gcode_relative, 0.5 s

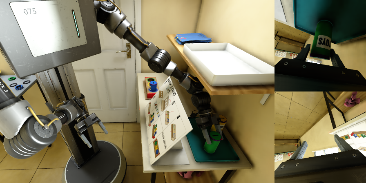R 279 -17 94, 77 6 -64, -7 100 0, 91. L 710 378 93, 66 -33 -68, 45 89 0, 65. Base. Camera 741 -204 700, -57 59 -57, 73 69 -1

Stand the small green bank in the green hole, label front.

T2 G91 G1 X0.1 Y-0.2 Z0.3 A-0.1 B0.0 C-0.1 S58.9
